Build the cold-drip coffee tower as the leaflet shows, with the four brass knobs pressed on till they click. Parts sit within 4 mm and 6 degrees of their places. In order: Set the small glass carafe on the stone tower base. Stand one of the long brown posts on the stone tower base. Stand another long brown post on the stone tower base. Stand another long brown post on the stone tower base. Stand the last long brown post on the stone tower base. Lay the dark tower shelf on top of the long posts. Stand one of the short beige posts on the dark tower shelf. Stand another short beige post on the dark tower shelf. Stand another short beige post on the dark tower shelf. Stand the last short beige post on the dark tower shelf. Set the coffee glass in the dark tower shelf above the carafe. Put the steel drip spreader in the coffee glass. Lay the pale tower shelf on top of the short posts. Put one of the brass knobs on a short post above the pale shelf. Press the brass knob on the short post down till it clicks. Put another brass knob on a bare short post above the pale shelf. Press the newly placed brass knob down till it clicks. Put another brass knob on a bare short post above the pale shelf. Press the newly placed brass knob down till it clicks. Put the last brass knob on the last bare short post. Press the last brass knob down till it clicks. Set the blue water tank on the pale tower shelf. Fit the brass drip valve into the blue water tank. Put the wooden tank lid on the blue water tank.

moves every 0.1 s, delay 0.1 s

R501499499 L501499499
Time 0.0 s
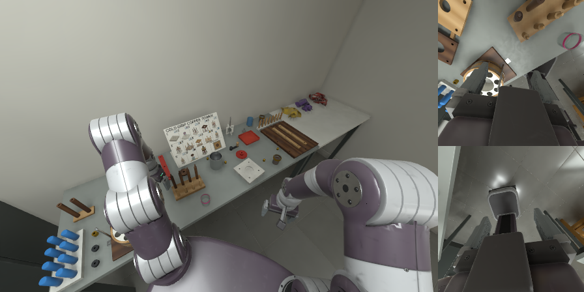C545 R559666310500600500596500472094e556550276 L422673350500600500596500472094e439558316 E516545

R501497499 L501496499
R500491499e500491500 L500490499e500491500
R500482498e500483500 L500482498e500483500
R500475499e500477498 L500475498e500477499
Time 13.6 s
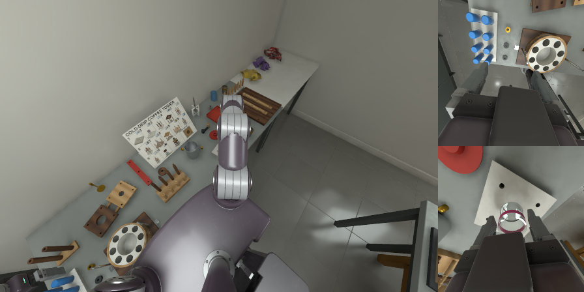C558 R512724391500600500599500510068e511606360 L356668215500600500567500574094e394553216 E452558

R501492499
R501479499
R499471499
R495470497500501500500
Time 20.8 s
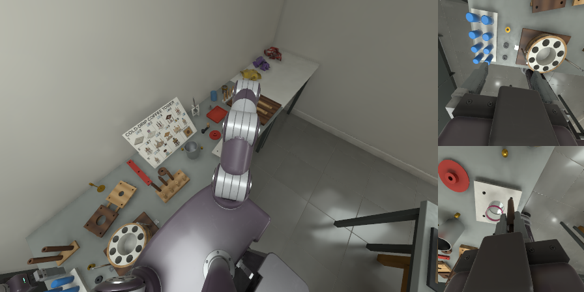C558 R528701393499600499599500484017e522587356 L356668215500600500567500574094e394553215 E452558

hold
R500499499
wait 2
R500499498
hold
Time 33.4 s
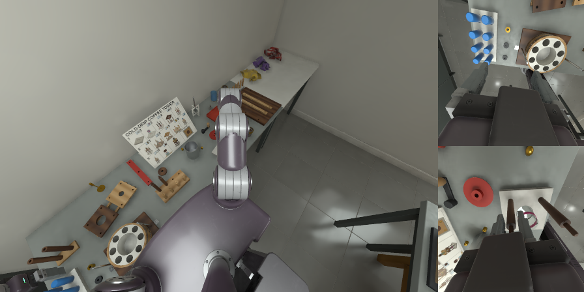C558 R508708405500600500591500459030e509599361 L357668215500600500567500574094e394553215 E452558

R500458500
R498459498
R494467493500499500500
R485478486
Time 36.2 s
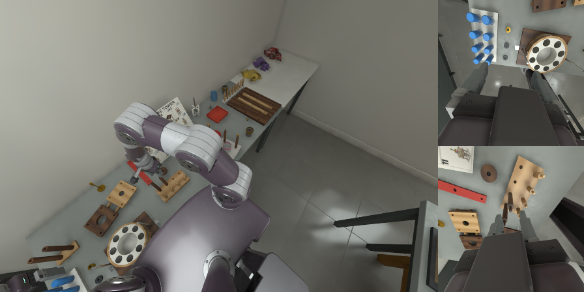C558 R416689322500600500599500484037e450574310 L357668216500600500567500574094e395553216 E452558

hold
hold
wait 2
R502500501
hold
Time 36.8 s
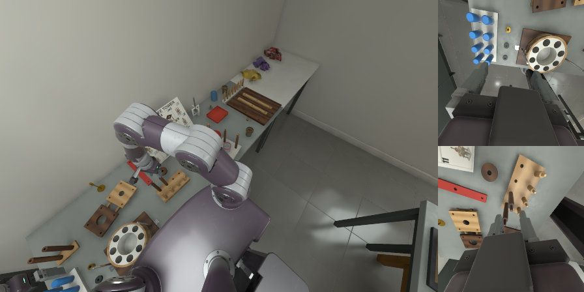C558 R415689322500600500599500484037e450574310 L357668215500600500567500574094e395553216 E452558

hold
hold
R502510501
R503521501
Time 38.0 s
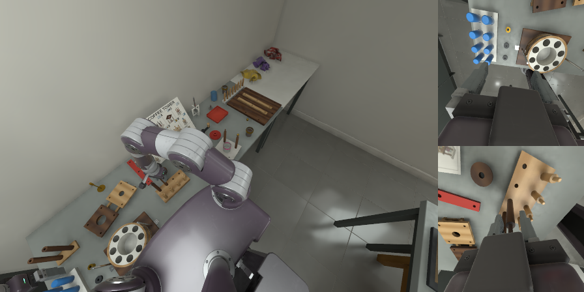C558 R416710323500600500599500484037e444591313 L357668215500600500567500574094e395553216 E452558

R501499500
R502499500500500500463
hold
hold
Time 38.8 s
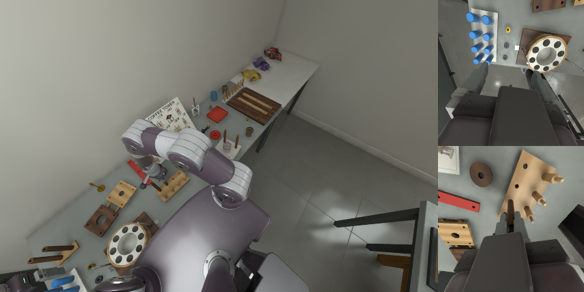C558 R416710323500600500599500484017e444591313 L357668215500600500567500574094e395553216 E452558

R508469504
R516467508
R526464512
R533463516
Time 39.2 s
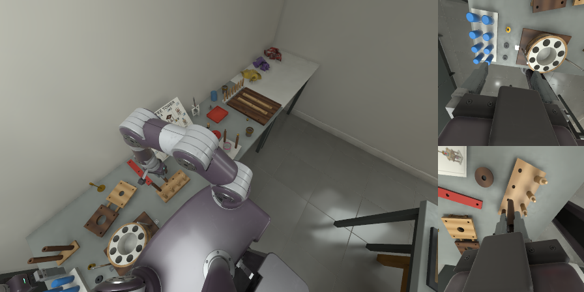C558 R420697325500600500599500484017e448581313 L357668215501600500567500574094e395553216 E452558

R540466519
R544470521
R547476523
R549481524
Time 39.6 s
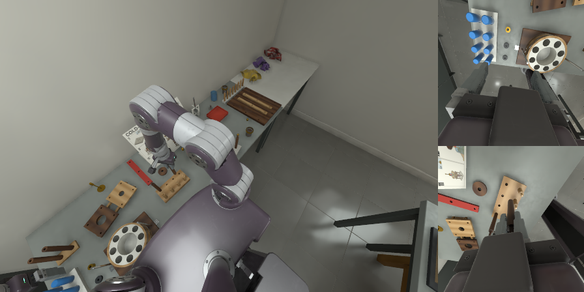C558 R436684333499600500599501484017e460567317 L357668215501600500567500574094e395553216 E452558

R550487524
R551491525
R552496525
R553500525
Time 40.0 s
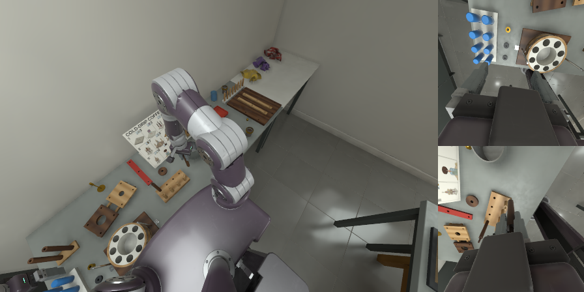C558 R456679343499600500599501484017e474560323 L357668215501600500567500574094e395553216 E452558

R553505525
R552508525
R552511524
R551513523
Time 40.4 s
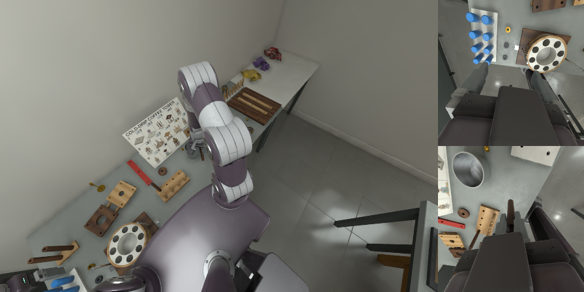C558 R477681354499600499599500484017e486560331 L357668215501600500567500574094e394553216 E452558

R551516523
R550518523
R550520523
R548522522
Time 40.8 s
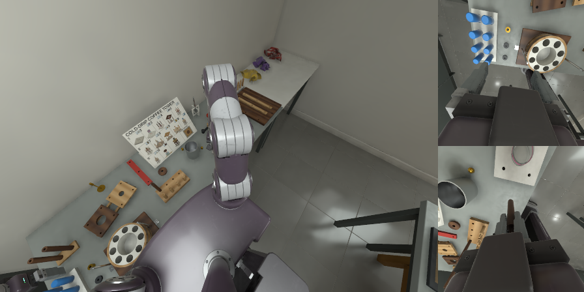C558 R497688363500600499599500484017e499565341 L357668215501600500567500574094e394553216 E452558

R544522520
R538521516
R527519511
R516515506
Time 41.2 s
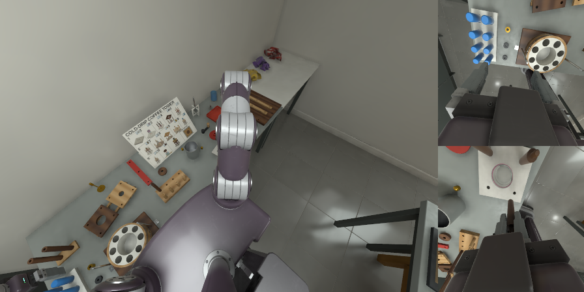C558 R513697371500600499599500484017e511574348 L356668215500600500567500574094e394553216 E452558

R507509503
hold
hold
hold
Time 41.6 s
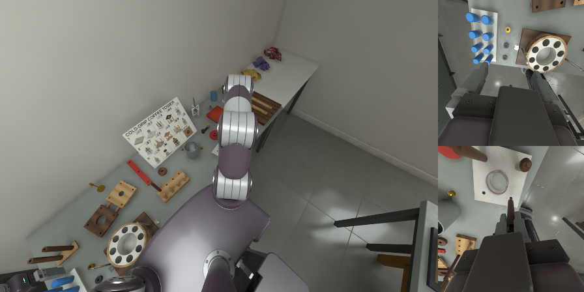C558 R516701373501600500599499484017e514579350 L356668215500600500567500574094e394553216 E452558

hold
R501504498
R501508497
R501509497
R501508498
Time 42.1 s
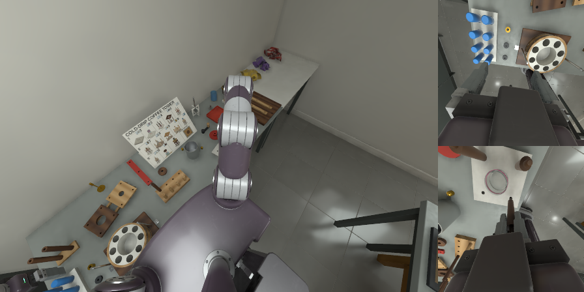C558 R516702373501600500599499484017e514580351 L356668215500600500567500574094e394553216 E452558

R501507498
R501506498
R501507499
R500508499
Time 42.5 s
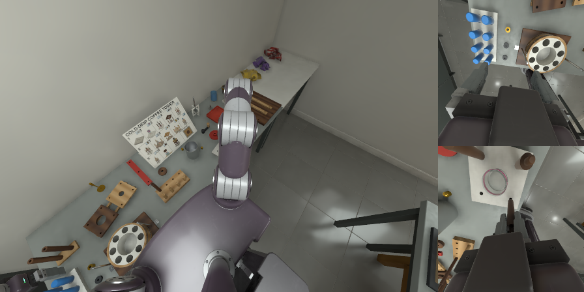C558 R516706372501600500599499484017e514583352 L356668215500600500567500574094e394553216 E452558

R500510499
R500511498
R501507499
hold
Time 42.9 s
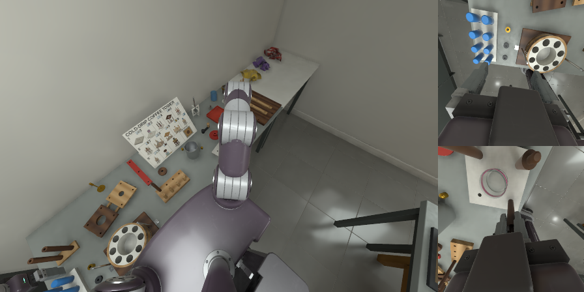C558 R516710372501600500599499484017e514587353 L356668215500600500567500574094e394553216 E452558

hold
hold
R500500499500500500513
hold
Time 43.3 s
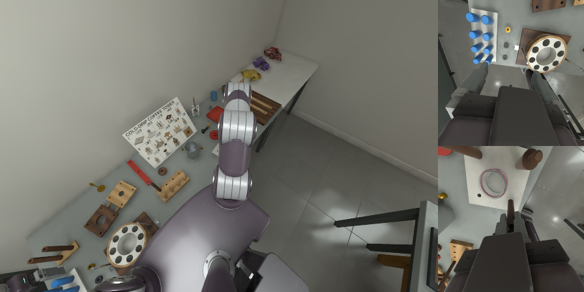C558 R516711372500600500599500484017e515587353 L356668215500600500567500574094e394553216 E452558

hold
hold
R501492500
R501480500
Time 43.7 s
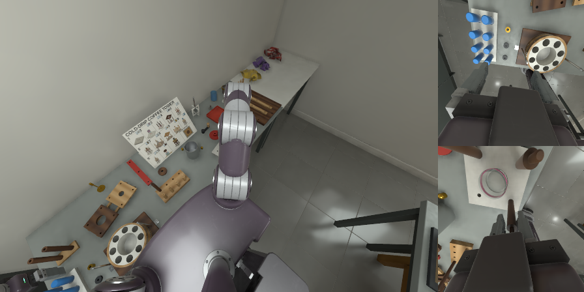C558 R516711372501600500599499484030e514588353 L356668215500600500567500574094e394553216 E452558

R501467500
R501458499
R498459498
R493468496
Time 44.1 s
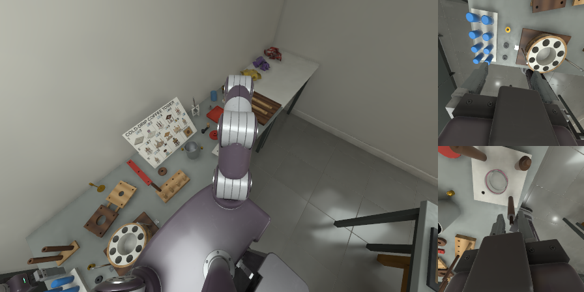C558 R516699372501600500599500484030e514577349 L356668215500600500567500574094e394553216 E452558

R483478491500499500500
R471486484499497500500
R460490478499497501503
R453493474500497501500
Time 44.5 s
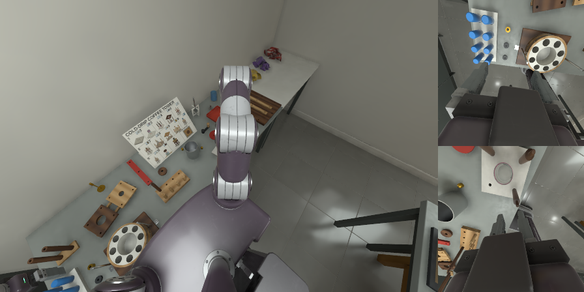C558 R509689368501600500599499486030e509568344 L356668215500600500567500574094e394553216 E452558

R450495472500497500500
R449496471500496500500
R449497471500496501500
R449498471499496502500
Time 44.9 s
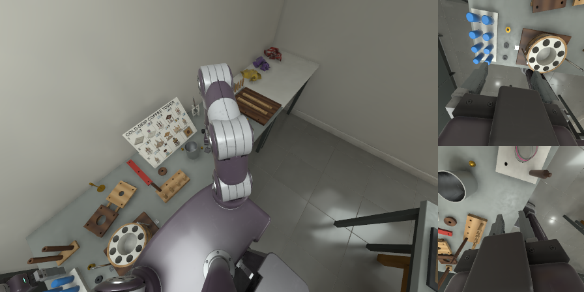C558 R489687358501600501600499490033e494564338 L357668215500600500567500574094e394553216 E452558

R449499472499497501503
R449500472499497501500
R449500471500496501500
R449500471500496501500
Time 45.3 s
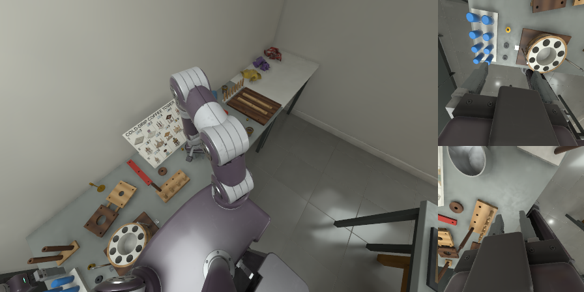C558 R468686346501600500600499495036e479563330 L357668215500600500567500574094e394553216 E452558

R448500472499496502500
R448501472499497502500
R449501472499497501500
R449501472500496501503
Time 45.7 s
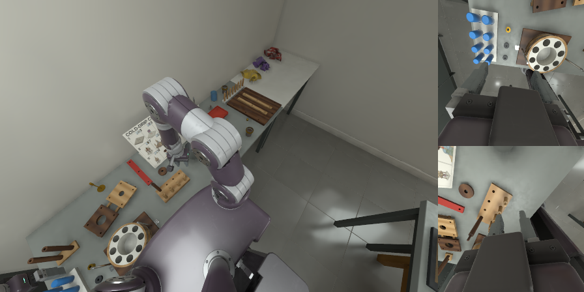C558 R447686335501600501600499500036e465565320 L357668215500600500567500574094e395553216 E452558

R448502472500496501500
R448502472499497502500
R451503473499497501500
R455503475499497501500
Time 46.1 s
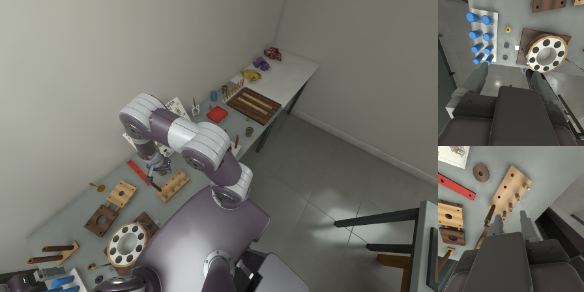C558 R426687323501600501600499505039e454569311 L357668215500600500567500574094e395553216 E452558

R463503479499497501500
R473503485
R484503491
R493501496500499501500
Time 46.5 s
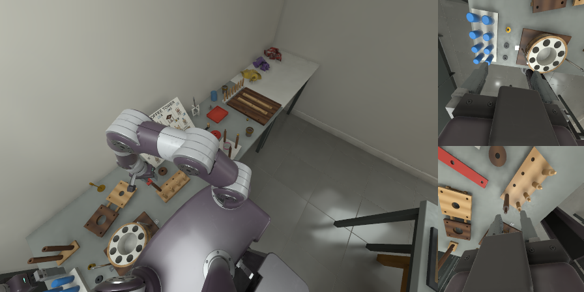C558 R410688314501600500600499509039e447574304 L357668216500600500567500574094e395553216 E452558

hold
hold
hold
R501511501
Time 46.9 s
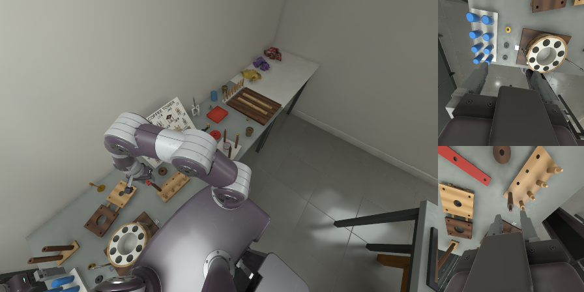C558 R408689313500600500599500510039e446575303 L357668216500600500567500574094e395553216 E452558

R501522502499501501500
R501528502
R501528501500500501500
R502528500
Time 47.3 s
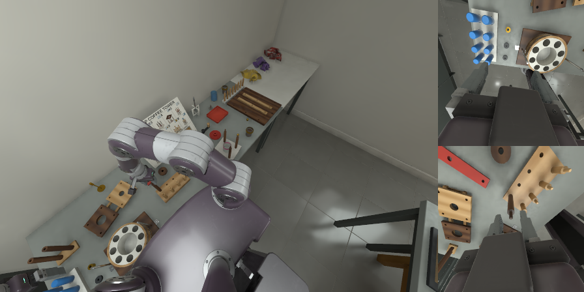C558 R407698314500600499600500509039e444581305 L357668216500600500567500574094e395553216 E452558

R502527500
R502524500
R501519500
R501510500
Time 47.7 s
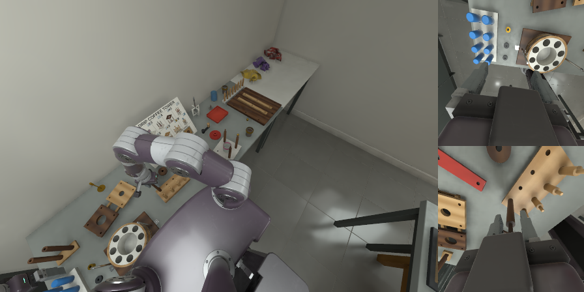C558 R408709314500600500600500509039e440591306 L357668215500600500567500574094e395553216 E452558

R501503500
hold
R501499500500500500461
hold
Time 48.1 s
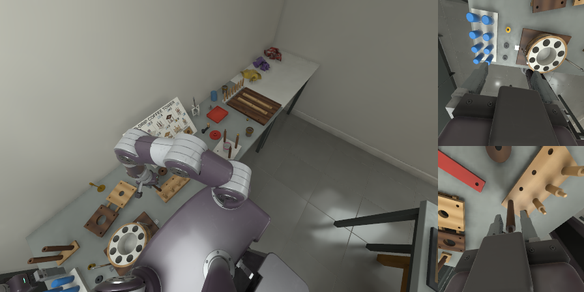C558 R407711314499600500600501509034e440593306 L357668215500600500567500574094e395553216 E452558

R501499500
hold
R501497500
R501488500
R502478501
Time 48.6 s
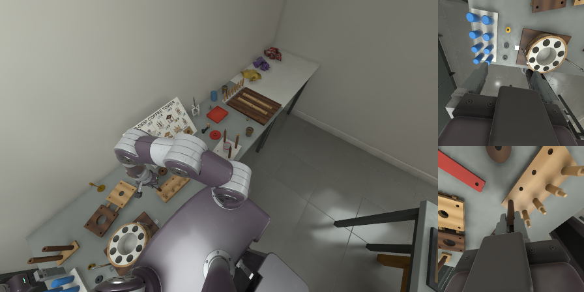C558 R407711314500600500600501509016e440593306 L357668215500600500567500574094e395553216 E452558

R507475504
R512478508
R522484516
R531489524
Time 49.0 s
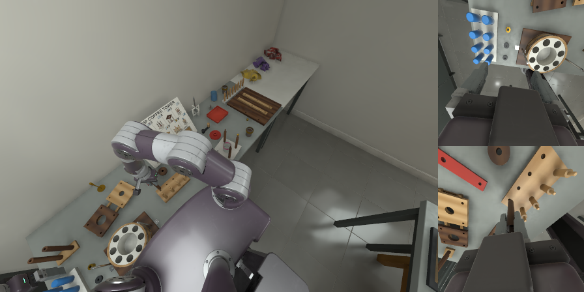C558 R410702315499600500600501510016e443585307 L357668216501600500567500574094e395553216 E452558

R538492530
R542494532
R544496533
R545497534
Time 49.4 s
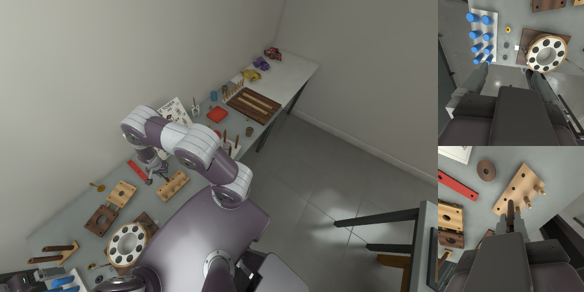C558 R424698327499600499600501510016e450579315 L357668215501600500567500574094e395553216 E452558

R544498534
R544499534
R544499534
R545499534
